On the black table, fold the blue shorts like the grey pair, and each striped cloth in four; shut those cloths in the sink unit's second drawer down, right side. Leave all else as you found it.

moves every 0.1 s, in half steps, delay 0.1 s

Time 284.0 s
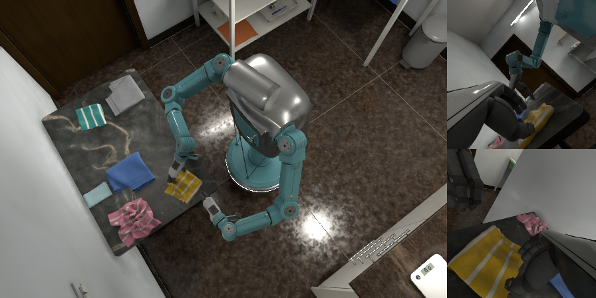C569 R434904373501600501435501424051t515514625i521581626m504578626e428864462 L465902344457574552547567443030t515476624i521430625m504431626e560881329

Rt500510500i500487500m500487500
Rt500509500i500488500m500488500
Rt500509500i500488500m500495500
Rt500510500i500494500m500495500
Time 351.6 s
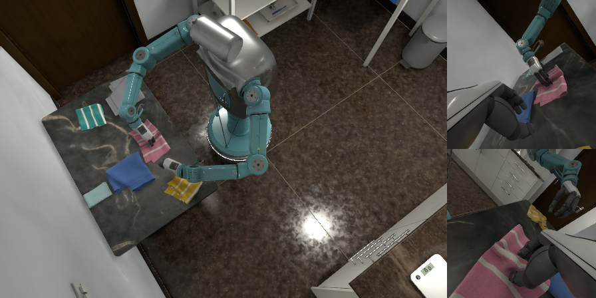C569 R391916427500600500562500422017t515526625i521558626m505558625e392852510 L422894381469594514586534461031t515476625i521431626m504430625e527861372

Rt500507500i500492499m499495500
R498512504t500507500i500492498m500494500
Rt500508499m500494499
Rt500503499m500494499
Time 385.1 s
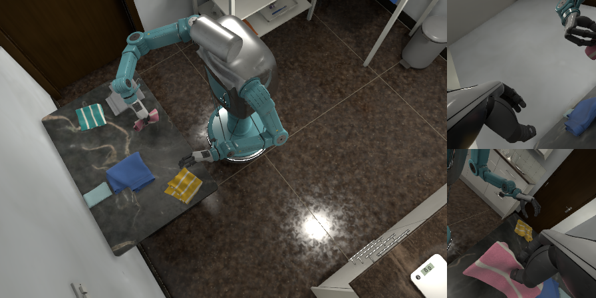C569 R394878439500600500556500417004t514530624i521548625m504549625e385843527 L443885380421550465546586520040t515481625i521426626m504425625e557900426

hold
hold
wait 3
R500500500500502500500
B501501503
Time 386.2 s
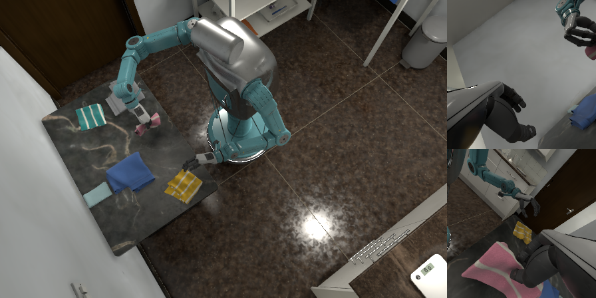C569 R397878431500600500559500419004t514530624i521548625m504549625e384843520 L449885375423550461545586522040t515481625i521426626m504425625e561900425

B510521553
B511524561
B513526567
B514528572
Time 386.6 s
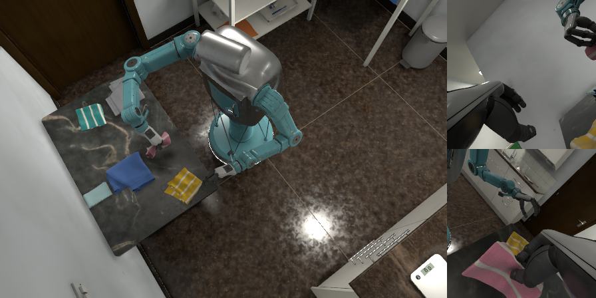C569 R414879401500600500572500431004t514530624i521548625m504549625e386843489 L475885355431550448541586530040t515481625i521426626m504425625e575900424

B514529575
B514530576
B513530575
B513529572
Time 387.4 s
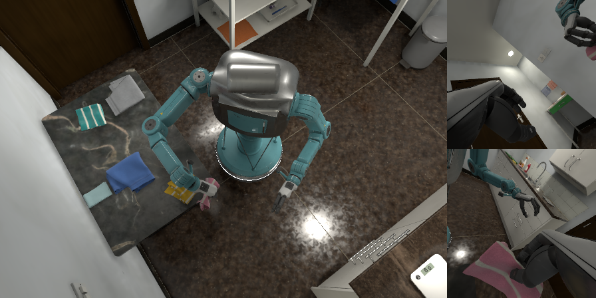C569 R478879342500600501595500468004t515530624i521548625m504549625e414843409 L553885327459551424524586545040t515481625i521426626m504425625e613900432

B507514537
B505510527
B503506516
B502502507
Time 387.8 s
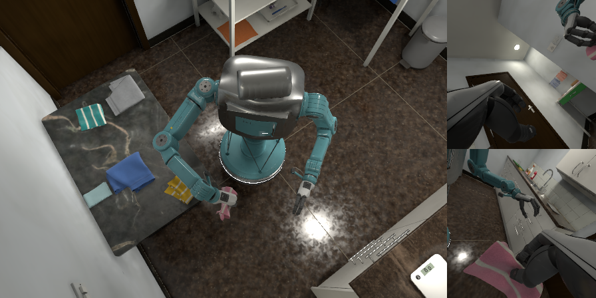C569 R497878333500600500598500478004t515530624i521548625m504549625e428844391 L572885326468550420519586547040t515481625i521426626m504425625e623900438

B504501507
B509501517
B514502529
B519503540
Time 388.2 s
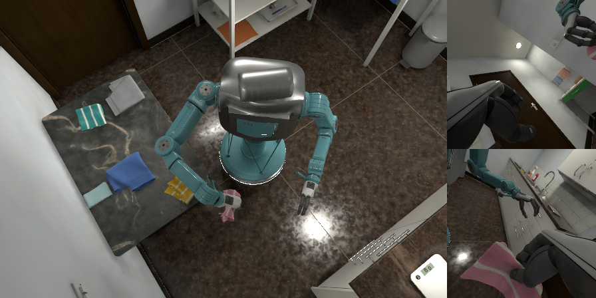C569 R502878329501600500598499482004t515530624i521548625m504549625e431844385 L578885325471550419517586547040t515481625i521426626m504425625e624900439

B523504549
B527505557
B530505564
B532506570
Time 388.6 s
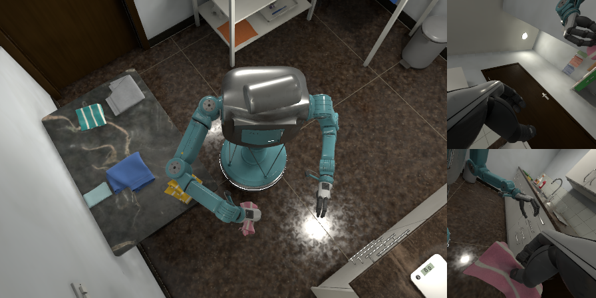C569 R524878314501600500600499498004t515530624i521548625m504549625e444844360 L600885322485550415509586550040t515481625i521426626m504425625e627900442

B534507573
B535507575
L502500499 B535507576
R500500500 B534507575
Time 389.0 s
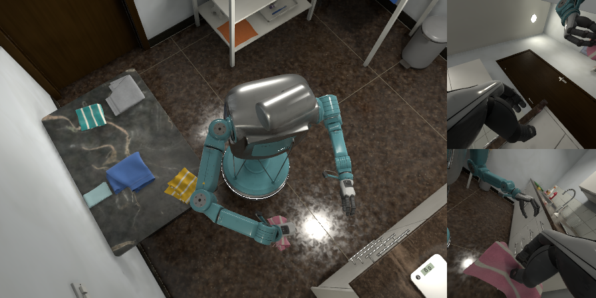C569 R560878300500600500598499521004t515530624i521548625m504549625e470844327 L632885325504551414498586550040t515481625i521426626m504425625e630900447

B533506572
B531506567
B529505561
B525504554
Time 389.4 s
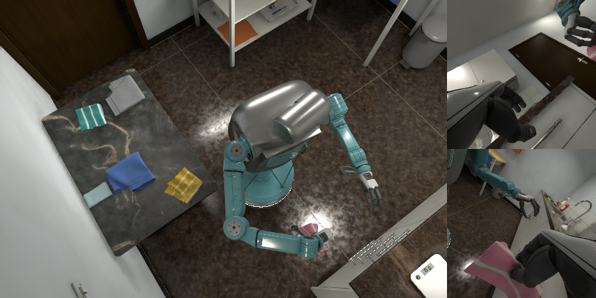C569 R596879294500600501591500542004t515530624i521548625m504549625e504844300 L661885334523551417487586549040t515481625i521426626m504425625e633900454

B521503545
B517503536
B512502525
B506501514
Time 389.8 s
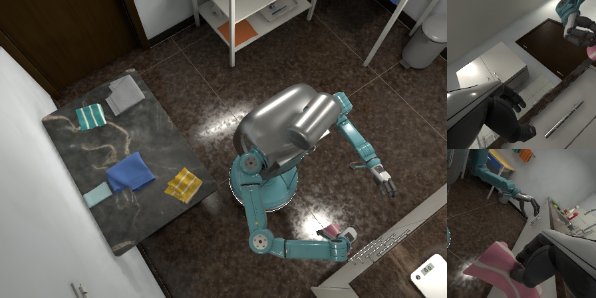C569 R618878294500600501584500554004t515530624i521548625m504549625e528844287 L677885343534550421480586547040t515481625i521426626m504425625e634900458

hold
hold
hold
hold
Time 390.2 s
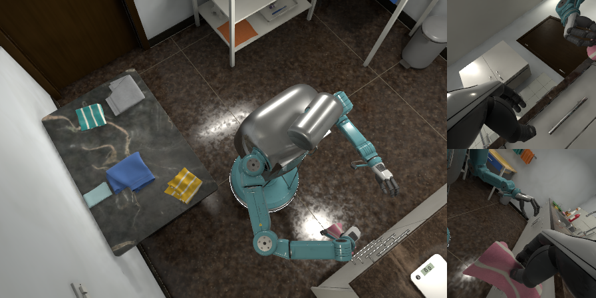C569 R620878295500600500584499555004t515530624i521548625m504549625e532844286 L679885344535550421480586546040t515481625i521426626m504425625e633900459

hold
hold
hold
hold
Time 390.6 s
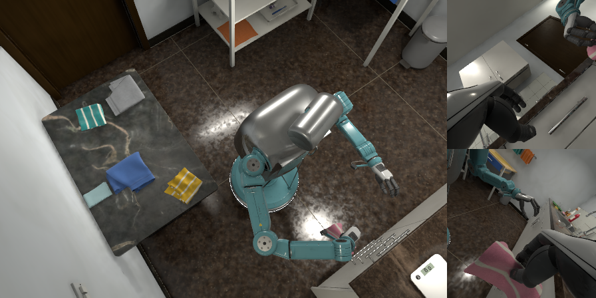C569 R620878295500600500584499555004t515530624i521548625m504549625e532844286 L679885344535550421480586546040t515481625i521426626m504425625e633900459

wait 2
R500506500e503514500 L500506500
R502518499e507540499 L500518500e500516500
R502534499e510564497 L502534499e499530498
R502546499501500502500e509576495 L502546499501500502500e499538498
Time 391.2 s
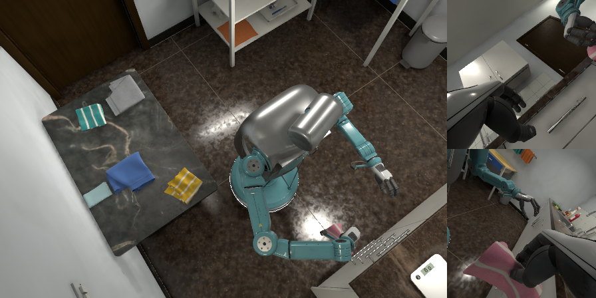C569 R620880295500600500584499555004t515530624i521548625m504549625e533848286 L679887344535551421480586546040t515481625i521426626m504425625e633901459

R502554499e509580495 L502554499e497540500
R500552500e506574495 L500552500e497540500
R500548500e504566492 L500548500e497538500
R500542500e505560491 L500542500e499538498
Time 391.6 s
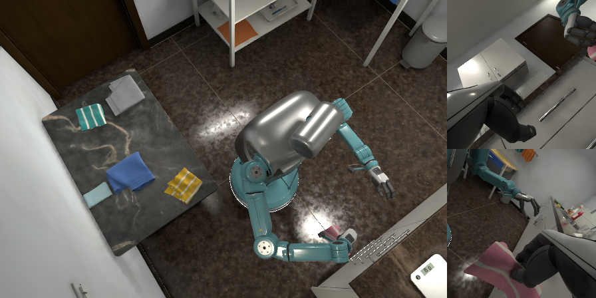C569 R620892295500600501584500555004t515530624i521548625m504549625e534864285 L679898344535551422479586547040t515481625i521426626m504425625e633910459

R500540500e505558491 L500540500e499538498
R500538500e505556491 L500538500e500536500
R500540500e505556491 L500540500e500536500
R500540500e505556491 L500540500e498536501
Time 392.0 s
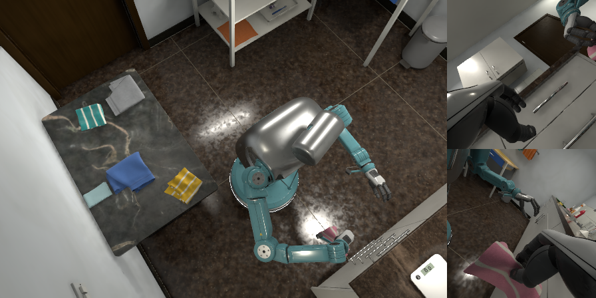C569 R620901295500600501584500555004t515530624i521548625m504549625e536877283 L679907344535551421479586547040t515481625i521426626m504425625e632918459

R500538500e507556489 L500538500e497536500
R498536501e507556489 L500536500e497536500
R498528501e509554488 L498528501e500534500
R498514501e511540491 L498516501499500498500e500526500
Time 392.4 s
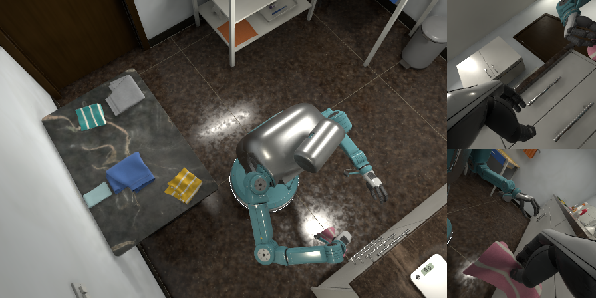C569 R620909295500600501584500555004t515530624i521548625m504549625e537890280 L679915344535551422479586547040t515481625i521426626m504425625e632925459

R501502502499500498500e508520497
L500498500
R498500501
L500502500
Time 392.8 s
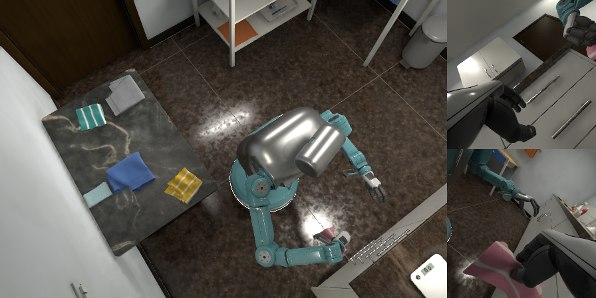C569 R620911295501600500584499555004t515530624i521548625m504549625e538895279 L679917344535550421480586546040t515481625i521426626m504425625e632929459

R500502500
hold
hold
hold
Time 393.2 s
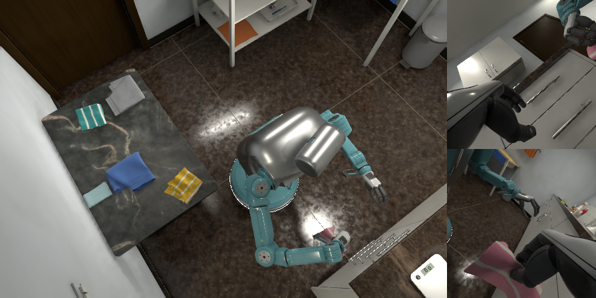C569 R620911295500600500584499555004t515530624i521548625m504549625e538895279 L679917344535551421480586546040t515481625i521426626m504425625e632929459

hold
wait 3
L494510482497498500500t500501500i500499500m500499500
R500498500 L490520465497496500500
R500496500 L490524452496494498500
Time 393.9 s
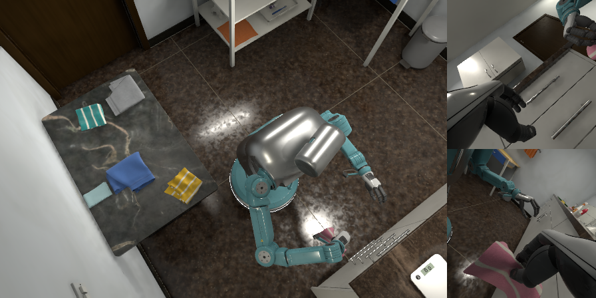C569 R620911295500600500584499555004t515530624i521548625m504549625e538895279 L678918343536550421480587546041t515481625i521425626m504425625e631930457

R501492502 L492528448496494498500
R501488504500498500500 L494532441496492498500
R502484506 L500534434495492496500
R501482507 L503536429495490496500
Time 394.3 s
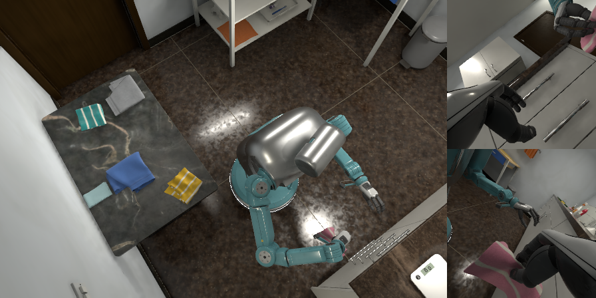C569 R620909295501600500583499555004t515530624i521548625m504549625e539894279 L677924331540547422479588542042t515482625i521425626m504425625e623937443

R501480507 L507538428495490496500
R499476506 L510536431496492498500
R501476507500498500500 L514534436497496500500
R502474509 L520530444
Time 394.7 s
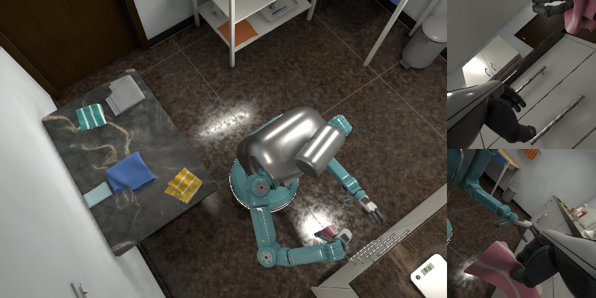C569 R620905297500600500583499556004t515530624i521548625m504549625e540892278 L678932316547543423478590537042t515482625i521425626m504425625e617940425

R503474508498498501500 L527526453
R502476506 L529522462e534500466
R501478507 L527518469e533498474
R501486504 L516510482e521498484
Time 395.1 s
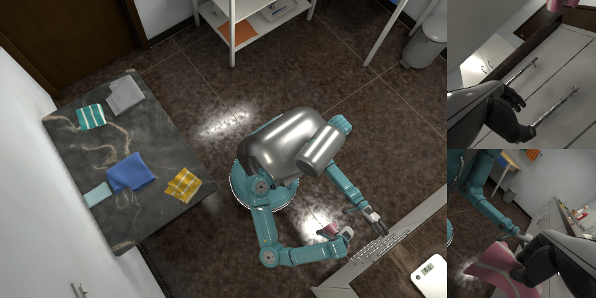C569 R621899298500600499582500557004t515530624i521548625m504549625e543889278 L684937305547542423478591536042t515482625i521425626m504425625e622941414

Le506500495
hold
hold
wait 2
R497500500
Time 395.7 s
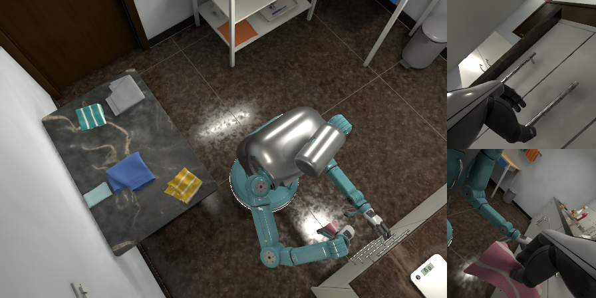C569 R621897299500600500582500557004t515530624i521548625m504549625e544888278 L686939303547542423478591536042t515482625i521425626m504425625e625940412

L498502501
hold
hold
hold
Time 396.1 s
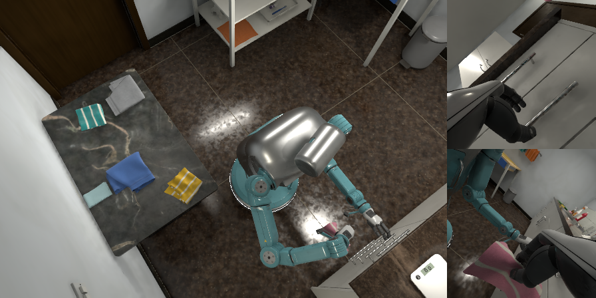C569 R621897299500600500582500557004t515530624i521548625m504549625e543888278 L685939303547542423478591536042t515482625i521425626m504425625e625940412

hold
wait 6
L502500499
L502502496
L505504494
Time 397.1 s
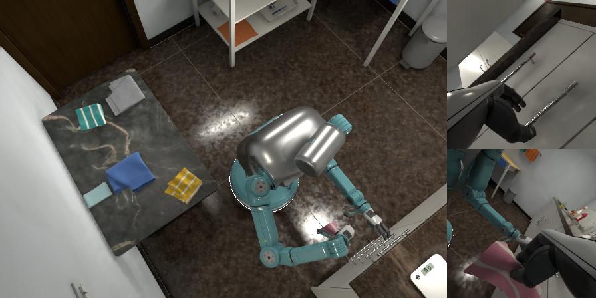C569 R621897299500600500582500557004t515530624i521548625m504549625e543888278 L685939303547542423478591536042t515482625i521425626m504425625e625940412

L505504491
L505504491
L505504491
L505504491e512500493
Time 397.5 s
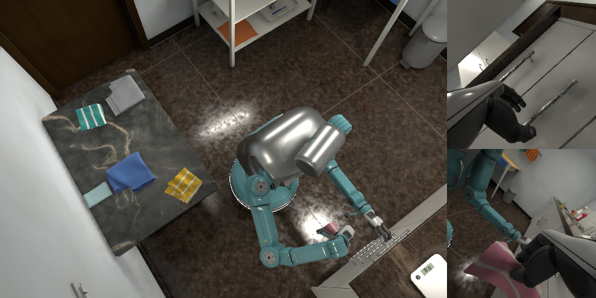C569 R621897299500600500582500557004t515530624i521548625m504549625e543888278 L687940301547542423478591536042t515482625i521425626m504425625e626940411

L505506491e514500495
L507506492e511498494
L507502492e509498493
L505504491e509498493
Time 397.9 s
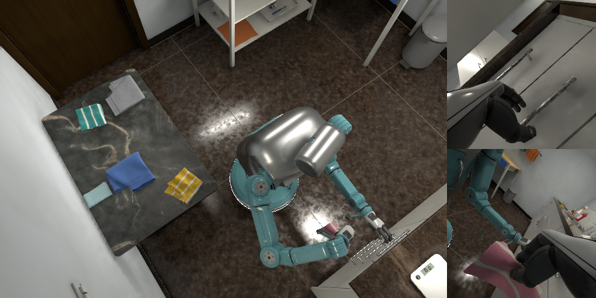C569 R621897299500600500582500557004t515530624i521548625m504549625e543888278 L688941299547542423478591536042t515482625i521425626m504425625e628940409

L505506491e508500491
L505504491e507498492
L505504491e507498492
L505504491e507498492
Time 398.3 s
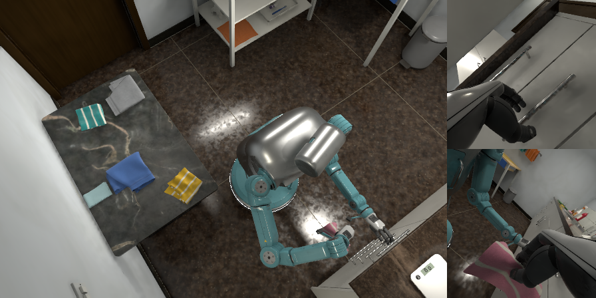C569 R621897299500600500582500557004t515530624i521548625m504549625e543888278 L689942297547542423478591536042t515482625i521425626m504425625e630940408

L507506492500498500500e507498492
L507504492e505498491
L502502493
L502502496
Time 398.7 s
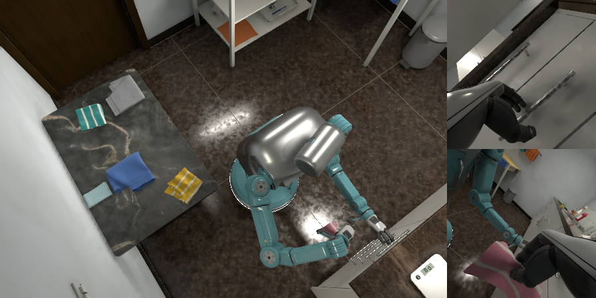C569 R621897299500600500582500557004t515530624i521548625m504549625e543888278 L690943296548542423478591536042t515482625i521425626m504425625e631939406

hold
hold
hold
Lt500494500i500506500m500505500
hold
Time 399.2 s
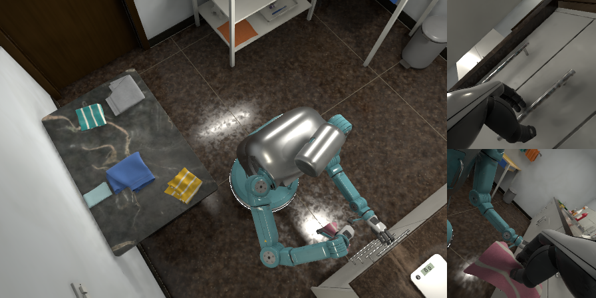C569 R621897299500600500582500557004t515530624i521548625m504549625e543888278 L691943295548542423477591536042t515482625i521425626m504425625e632939405

Lt500494500i500506500m500505500
Lt500495500i500506500m500505500
Lt500495500i500506500m500505500
Lt500495500i500506500m500505500
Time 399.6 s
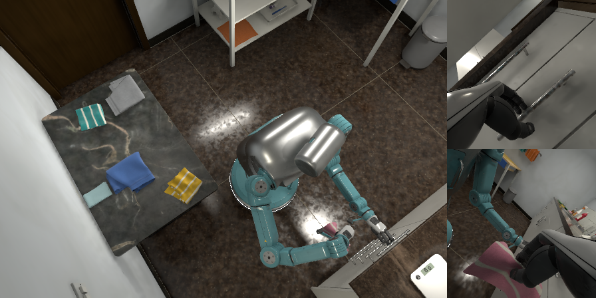C569 R621897299500600500582500557004t515530624i521548625m504549625e543888278 L691943295548542423477591536028t515475625i521433626m504431625e632939405

Lt500495500i500506500m500505500
Lt500495500i500506500m500505500
Lt500495500i500506500m500505500
Lt500494500i500507500m500505500
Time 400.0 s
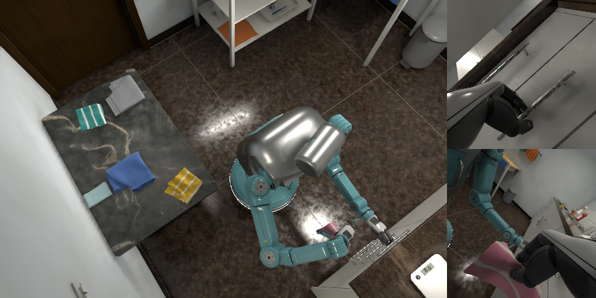C569 R621897299500600500582500557004t515530624i521548625m504549625e543888278 L691943295548542423477591536015t515469625i521440626m504437625e632939405

Lt500494500i500507500m500505500
Lt500494500i500507500m500505500
Lt500499499m500505500
Li500503499m500505500
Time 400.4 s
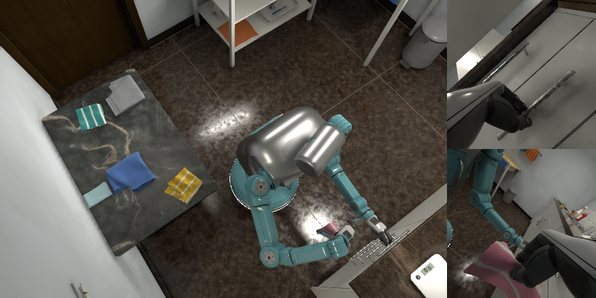C569 R621897299500600500582500557004t515530624i521548625m504549625e543888278 L691943295548542423477591536004t515464625i521446627m504443625e632939405

Lm500505500
Lt501484495i499512496m500503498
L498500501t503470488i498520491m501506495
Lt505462481i496527486m501509494
